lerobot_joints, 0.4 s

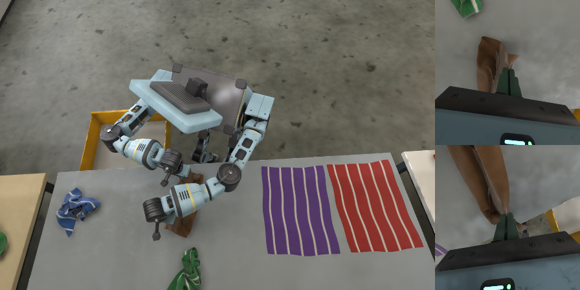R joints 131 17 -81 106 101 -98 87, 429 -16 919, -1 0 -100, 7 -100 0, 2. L joints 131 -1 -83 48 90 -100 54, 631 8 917, 0 1 -100, 8 -100 -1, 2. Torso joints 297. Base. Camera 707 327 2000, -41 -20 -89, -34 94 -5
{"right_j1.pos": 131.5, "right_j2.pos": 16.8, "right_j3.pos": -81.3, "right_j4.pos": 106.3, "right_j5.pos": 100.6, "right_j6.pos": -98.3, "right_j7.pos": 87.1, "right_grip.pos": 2, "left_j1.pos": 130.7, "left_j2.pos": -1.0, "left_j3.pos": -83.0, "left_j4.pos": 47.7, "left_j5.pos": 90.3, "left_j6.pos": -100.0, "left_j7.pos": 54.0, "left_grip.pos": 2, "t1.pos": 296.8, "forward.pos": 0.0, "left.pos": 0.0, "turn_left.pos": 0.0}

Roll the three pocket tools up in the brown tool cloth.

{"right_j1.pos": 132.2, "right_j2.pos": 16.0, "right_j3.pos": -80.7, "right_j4.pos": 105.4, "right_j5.pos": 101.4, "right_j6.pos": -98.9, "right_j7.pos": 87.2, "right_grip.pos": 4, "left_j1.pos": 131.4, "left_j2.pos": -0.6, "left_j3.pos": -82.5, "left_j4.pos": 48.0, "left_j5.pos": 90.5, "left_j6.pos": -100.8, "left_j7.pos": 53.9, "left_grip.pos": 0, "t1.pos": 296.8, "forward.pos": 0.0, "left.pos": 0.0, "turn_left.pos": 0.0}
